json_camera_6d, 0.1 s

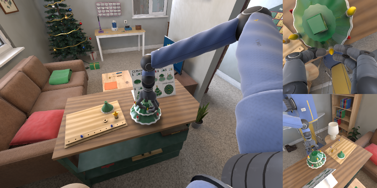R 43 110 843, 1 77 64, 97 16 -20, 19, tips 0 -21 159, 15 20 160, -15 20 160. Camera 786, 0 -76 -65
{"arm": {"position": [0.043, 0.110, 0.843], "rotation": [0.259, -0.624, 0.737, 0.966, 0.160, -0.204], "gripper": 0.019, "thumb": [0.000, -0.021, 0.159], "index": [0.015, 0.020, 0.160], "middle": [-0.015, 0.020, 0.160]}}

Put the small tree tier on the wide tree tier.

{"arm": {"position": [0.043, 0.102, 0.837], "rotation": [0.259, -0.624, 0.738, 0.966, 0.160, -0.204], "gripper": 0.019, "thumb": [0.000, -0.023, 0.159], "index": [0.015, 0.022, 0.160], "middle": [-0.015, 0.022, 0.160]}}
